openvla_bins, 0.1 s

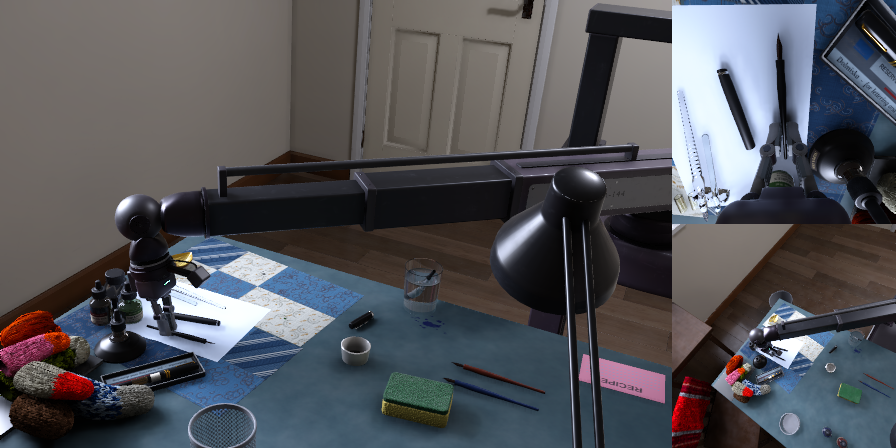R -279 170 1192, 14 92 36, -38 39 -84, 5. Camera 703, 4 -90 -44

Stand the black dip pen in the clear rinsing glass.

128 123 125 128 128 128 16
